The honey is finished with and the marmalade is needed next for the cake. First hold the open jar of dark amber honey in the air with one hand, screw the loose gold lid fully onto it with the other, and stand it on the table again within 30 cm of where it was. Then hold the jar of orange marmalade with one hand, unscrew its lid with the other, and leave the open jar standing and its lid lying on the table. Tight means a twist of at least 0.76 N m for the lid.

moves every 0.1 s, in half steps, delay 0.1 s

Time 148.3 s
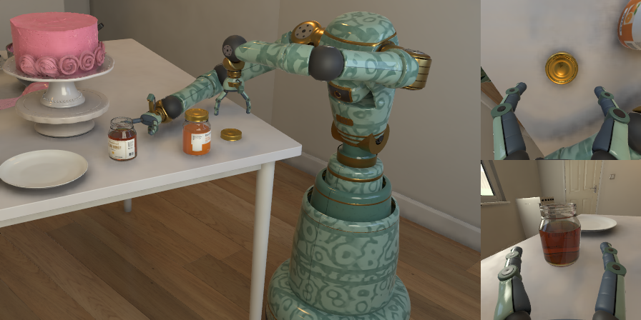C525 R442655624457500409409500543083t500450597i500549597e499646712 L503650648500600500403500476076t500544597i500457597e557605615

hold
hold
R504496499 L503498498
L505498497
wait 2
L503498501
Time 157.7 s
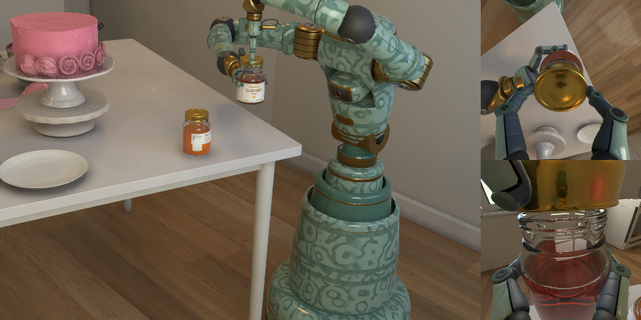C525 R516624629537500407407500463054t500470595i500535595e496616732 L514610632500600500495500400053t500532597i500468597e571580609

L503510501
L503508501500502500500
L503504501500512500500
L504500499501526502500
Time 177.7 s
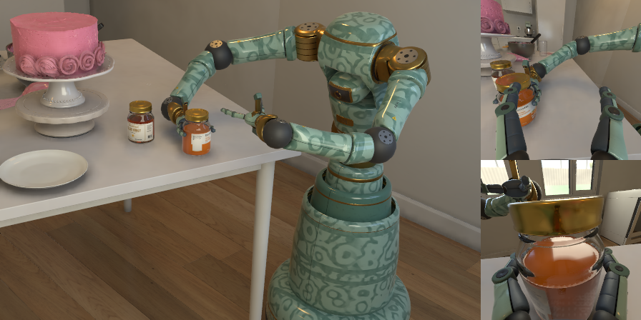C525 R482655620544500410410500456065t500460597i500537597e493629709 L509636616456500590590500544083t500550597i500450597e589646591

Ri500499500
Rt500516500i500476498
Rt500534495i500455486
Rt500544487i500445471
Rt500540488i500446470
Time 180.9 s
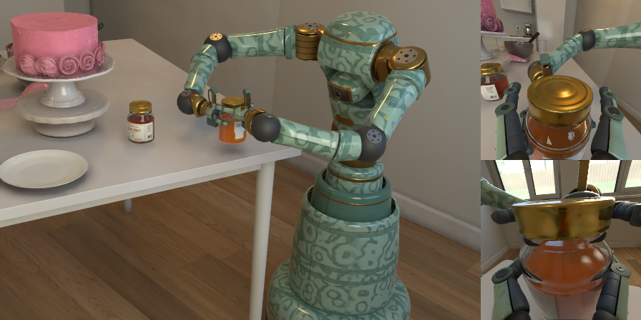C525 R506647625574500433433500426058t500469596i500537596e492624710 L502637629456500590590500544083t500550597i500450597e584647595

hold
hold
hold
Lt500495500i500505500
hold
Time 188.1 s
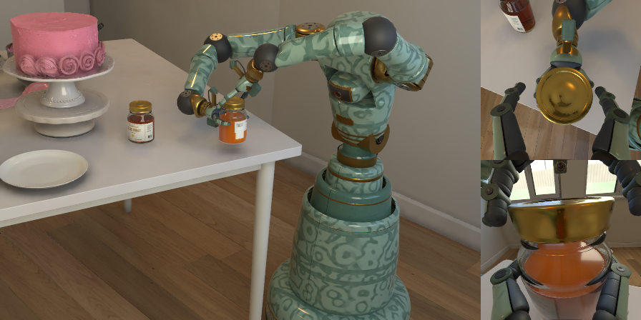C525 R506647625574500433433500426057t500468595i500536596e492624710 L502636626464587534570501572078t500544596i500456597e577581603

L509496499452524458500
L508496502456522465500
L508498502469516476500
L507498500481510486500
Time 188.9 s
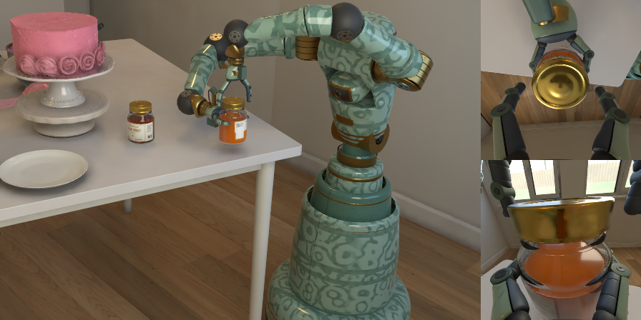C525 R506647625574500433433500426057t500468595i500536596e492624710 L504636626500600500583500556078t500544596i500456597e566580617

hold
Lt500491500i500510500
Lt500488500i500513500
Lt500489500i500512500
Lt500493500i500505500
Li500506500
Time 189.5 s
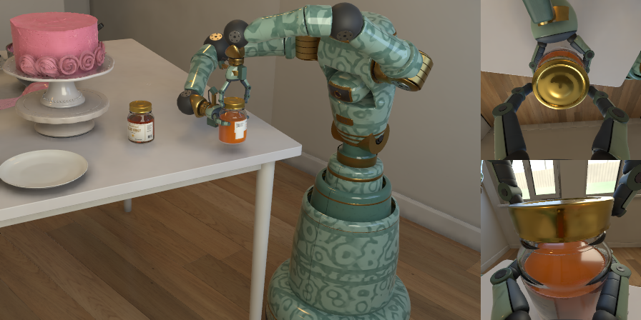C525 R506647625574500433433500426057t500468595i500536596e492624710 L504636626500600500583500556057t500534596i500466597e566580617

Lt500487500i500531494
Lt500471494i500548479
Lt500463488i500553468
L506500501500496500500t500462487i500551469
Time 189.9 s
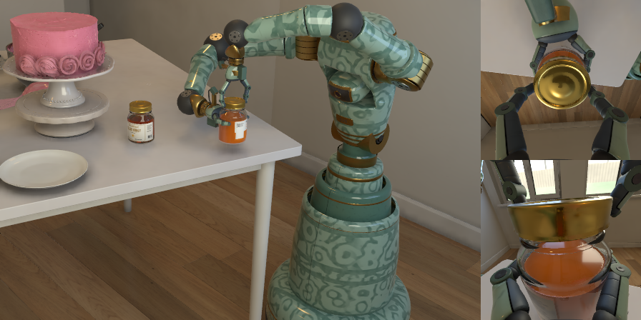C525 R506647625574500433433500426057t500467595i500536596e492624710 L504635626500600500583500556053t500533597i500469597e566580617

L506500501500482500500t500460484i500551467
L506498501500460500500t500464487i500549471e495510496
L505498504500430500500t500469492i500545479
L505498504500410500500t500474494i500541484e496508498
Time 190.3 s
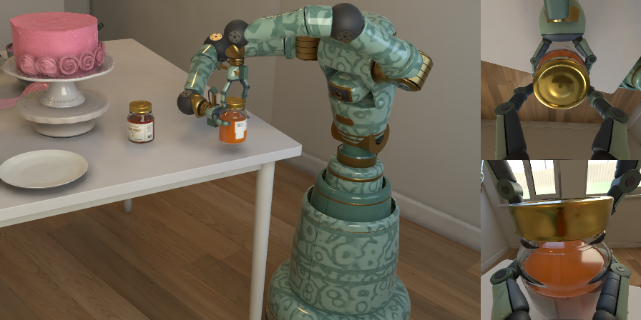C525 R506647625574500433433500426057t500467595i500536596e492624710 L504636626500600500562500579053t500532596i500469596e566580617

L505496504500400500500t500475495i500539486
L505498504500394500500t500474495i500540485e494508499
L503498505500394500500t500473494i500541484
L502498503501394502500e494506502
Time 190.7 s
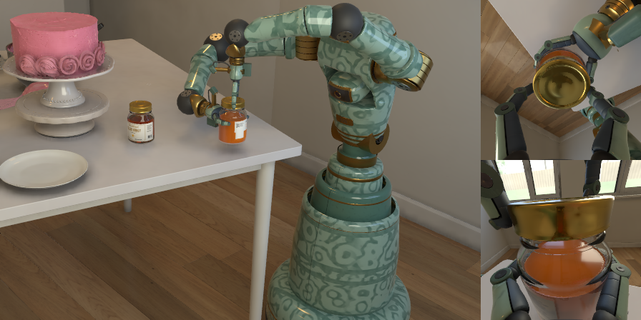C525 R506647625574500433433500426057t500468595i500536596e492624710 L504635627500600500489500599053t500533596i500469597e566580617

L502498503501394502500e494508499
L501498502500392500500
L501498502500392500500e492508503
L501496502501394502500e495510496
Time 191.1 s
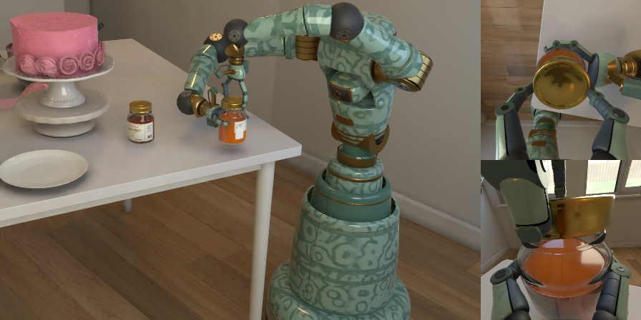C525 R506647625574500433433501426057t500468595i500536596e492624710 L504635627500600500421500561053t500533596i500469597e566580618

L500498500501394502500
L500498500500392500500e493510500
L500496500500392500500
L501498497500394500500e493510500
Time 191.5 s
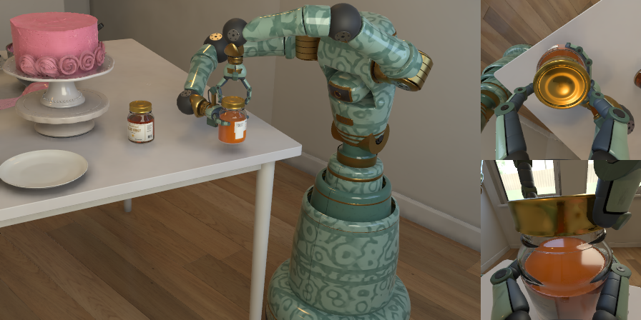C525 R506647625575500433433501425057t500468595i500536596e492624710 L503635628500600500400500495053t500533596i500469597e565581618

L501498497500394500500e494512499
L501498497500394500500e496510501
L502496496500394500500e494510499
L502496496500392500500
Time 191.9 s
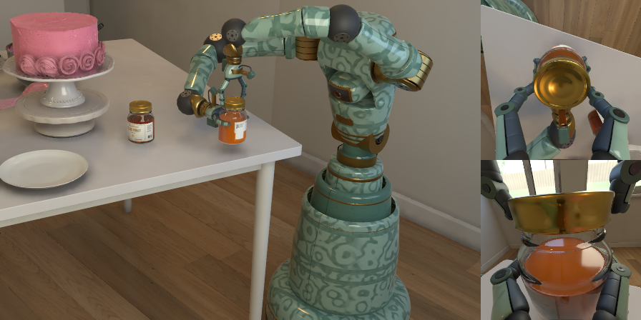C525 R506647625575500433433501425057t500468595i500536596e492624710 L502635627500600500441500419053t500533596i500469597e565582618

L502498496500392500500e496508498
L503496498498398501500
L505494497500410500500e498506497
L505490497500428500500
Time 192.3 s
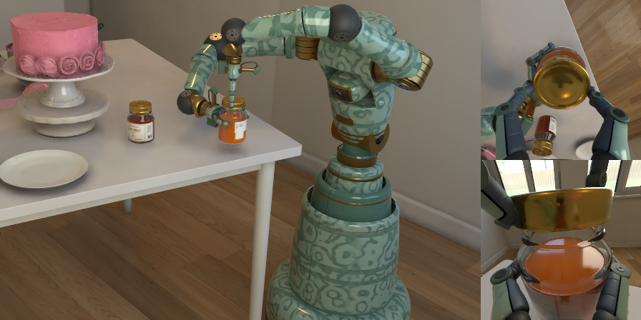C525 R506647625575500433433500425057t500468595i500536596e492624710 L502635626500600500505500400053t500533596i500469597e565581618

L506484498500456500500
L506476501500478500500
L503468501
L503466501
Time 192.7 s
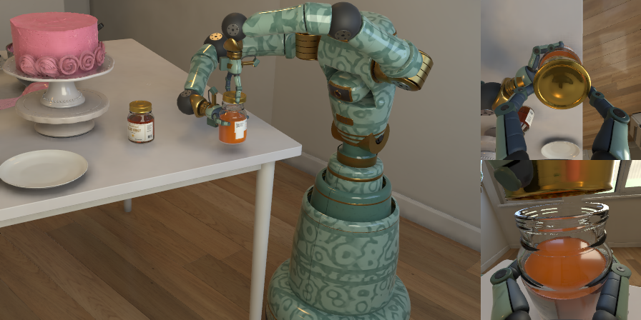C525 R506647625574500433433500426057t500468595i500536596e492624710 L502630626500600500534500406053t500533596i500469597e565580619

L504472499
L504482499
hold
L504496502
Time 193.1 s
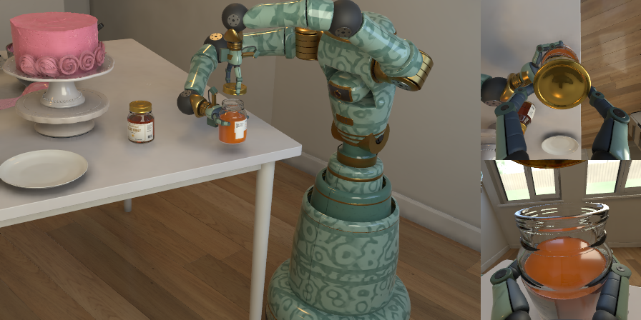C525 R506647625574500433433500426057t500468595i500536596e492624710 L502626626500600500534500406053t500533596i500469597e566579619

hold
hold
R494504499501504502500 L512494504500502500500
R483510500501510502500 L521492510500504500500
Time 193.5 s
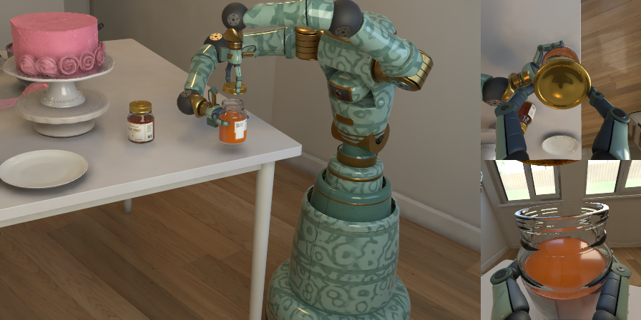C525 R505648625574500432432500426057t500468595i500536596e492624710 L503625627500600500533500406053t500533596i500469597e566578619

R464512498500516500500 L535500519501508502500
R445510494498522501500 L547514529501510502500
R437502490498524501500 L547534533500510500500
R439494489500522500500 L543554534500512500500
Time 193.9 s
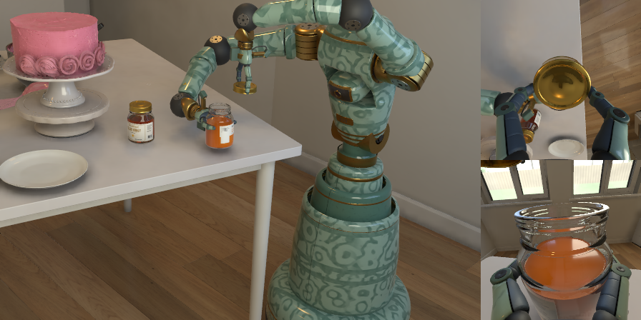C525 R496651623564500423423500436057t500468595i500536596e492626710 L510627631500600501528501404053t500533596i500469597e571574617

R448490488501520502500 L530570530500512500500
R462490487501518502500 L518578526500508500500
R475494488500518500500 L506582520500508500500
R485500489500516500500 L500582514500508500500
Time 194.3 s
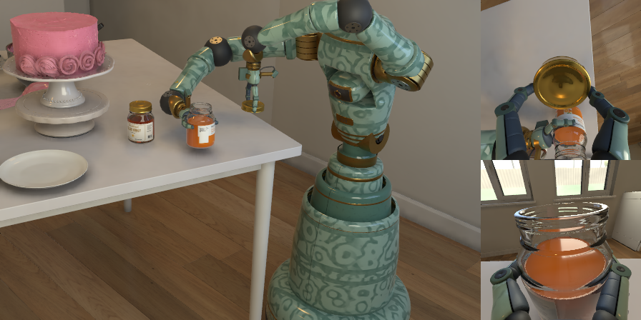C525 R484649620551500414414500449057t500468595i500536596e492626708 L515646638500600500520500402053t500533596i500469597e569577616

R493506490500512500500 L497580509500506500500
R500514493501510502500 L496576505498504501500e467552501
R503516498501506502500 L497562502498504501500e476552490
R504516499500504500500 L498542501e484546484
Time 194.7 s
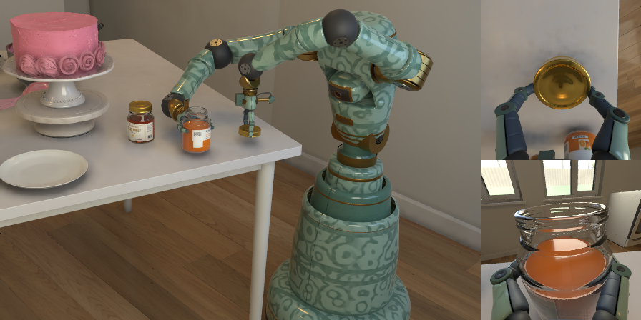C525 R482653618544501410410500456057t500468595i500536596e493628708 L513662639500600500516500401053t500533596i500469597e563587616

R504510499 L500524500e491534487
R503506501 L503510501e496522491
L504502499e498512494
Le498508497
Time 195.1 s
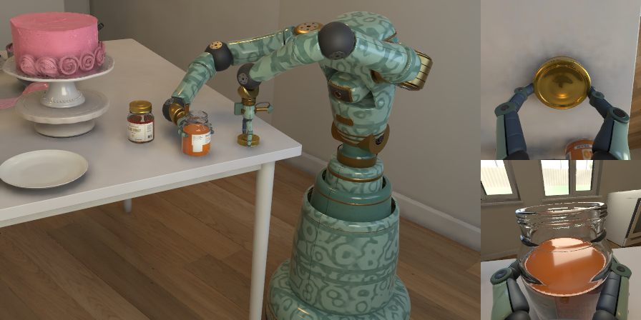C525 R482655618543500410410500457057t500468595i500536596e493630708 L513666640500600500516500401053t500533596i500469597e562591614

hold
hold
R504502502t500528494i500453484 L503496501t500479497i500532491
R503502505t500510500i500482500 L503494501t500493500i500512499
R502502506t500499500i500501500 L503490501t500501500i500499500
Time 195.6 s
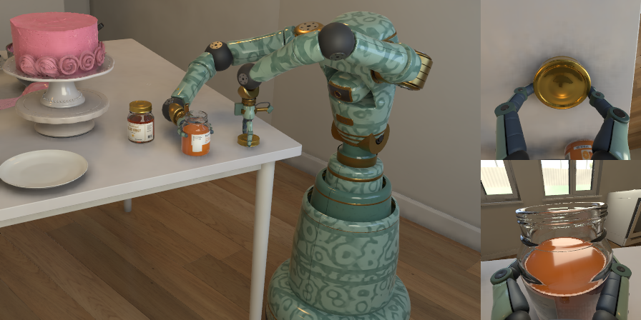C525 R482655618544500410410500456058t500468595i500536596e493630708 L513666640500600500516500401054t500533596i500469597e562591614

R502502506t500497500i500502500 L502484499t500503500i500497500
R500500507t500495500i500503500 L502478499t500504500i500495500
Rt500485500i500512500 L503474501t500510500i500489500
R501498504t500484500i500513500 L504472502t500508500i500491500
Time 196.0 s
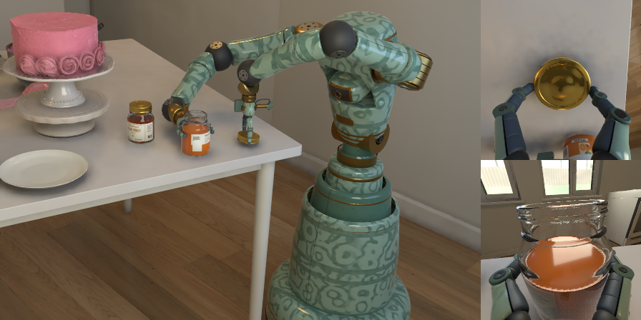C525 R482655619544500410410500456068t500463596i500541596e493630709 L513662639500600500516500401063t500538596i500464597e563589614

R501498504t500490500i500507500 L503470501t500504500
R501498504i500500501 L504470499
R502498506t500501501i500497501 L504470499
R500496510 L503470501
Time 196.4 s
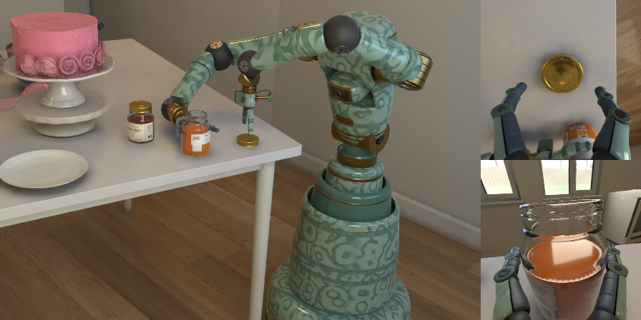C525 R481655620544500410410500456083t500449596i500551596e493630709 L513657640500600500516500401076t500544596i500457597e564586613

R495494518 L503470501
R491492528 L502468499
R486490536 L502468499
R484488540e499488516 L503470501
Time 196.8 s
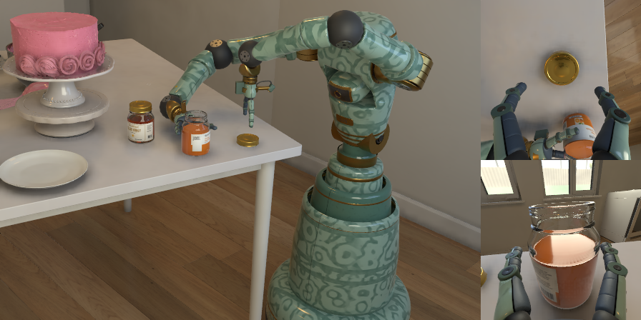C525 R479654625543500410410500457083t500450597i500549597e493628713 L513649639500600500516500401076t500544596i500457597e567583614

R486490539 L503472501
R491492528 L503478501
R495494518 L504486499
R498494508 L503492498
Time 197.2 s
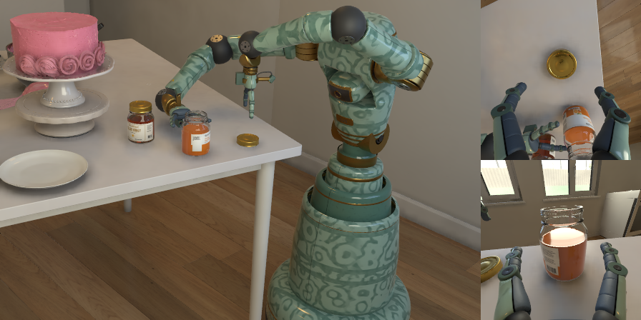C525 R476653632544500410410500456083t500450597i500549597e493627717 L513644640500600500516500401076t500544596i500457597e568581614

hold
R503498501 L503498501
hold
hold
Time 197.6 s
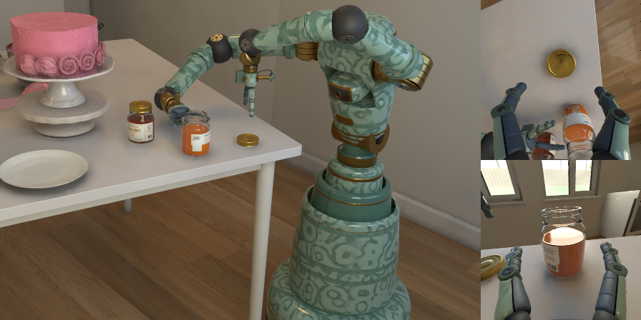C525 R475653633544500410410500456083t500450597i500549597e493626717 L513644639500600500516500401076t500544596i500457597e568581614

hold
hold
hold
hold
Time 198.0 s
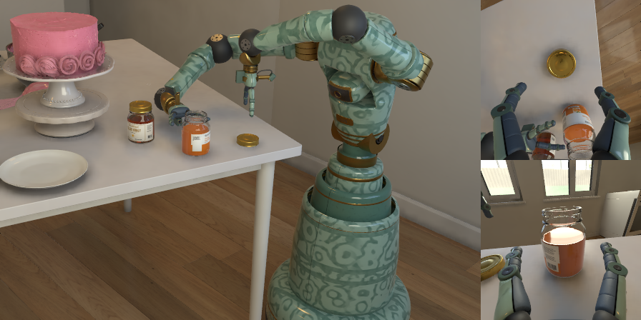C525 R475653633544500410410500456083t500450597i500549597e493626717 L513644639500600500516500401076t500544596i500457597e568581614

hold
hold
hold
hold
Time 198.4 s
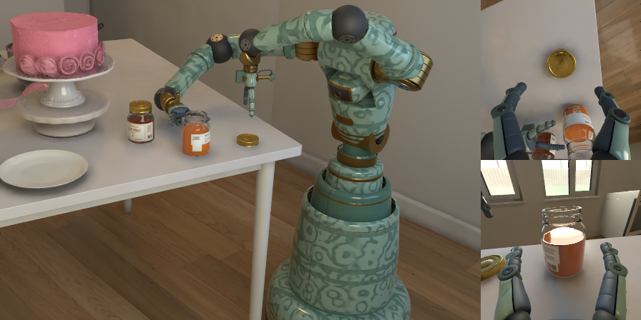C525 R475653633544500410410500456083t500450597i500549597e493626717 L513644639500600500516500401076t500544596i500457597e568581614

done
